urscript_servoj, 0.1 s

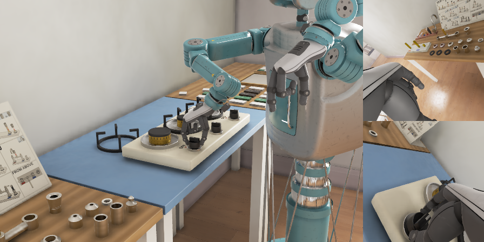R joints 94 6 -102 105 51 -100 124, 461 4 75, 1 0 -100, 92 -40 1, 19, tips 15 23 124, 16 70 125, 6 45 64. L joints 35 139 -27 115 122 -43 17, 389 489 343, 0 0 -100, -97 -24 0, 48, tips 15 -3 124, 15 -90 126, 6 -43 74. Torso joints 263. Base. Camera 858 1334 628, -24 -91 -33, -96 26 -2
servoj([1.6440, 0.0971, -1.7881, 1.8277, 0.8841, -1.7472, 2.1728]) # right
rq_move(205) # right
set_thumb([0.015, 0.023, 0.124]) # right
set_index([0.016, 0.070, 0.125]) # right
set_middle([0.006, 0.045, 0.064]) # right
servoj([0.6029, 2.4298, -0.4677, 2.0064, 2.1357, -0.7581, 0.3012]) # left
rq_move(127) # left
set_thumb([0.015, -0.003, 0.124]) # left
set_index([0.015, -0.090, 0.126]) # left
set_middle([0.006, -0.043, 0.074]) # left
set_torso([0.263])
set_base([0.000, 0.000, 0.0000])

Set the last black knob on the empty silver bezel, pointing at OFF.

servoj([1.6434, 0.0972, -1.7887, 1.8271, 0.8842, -1.7462, 2.1721]) # right
rq_move(200) # right
set_thumb([0.015, 0.022, 0.124]) # right
set_index([0.015, 0.072, 0.125]) # right
set_middle([0.006, 0.045, 0.063]) # right
rq_move(125) # left
set_middle([0.006, -0.044, 0.074]) # left
set_base([0.000, 0.000, -0.0001])
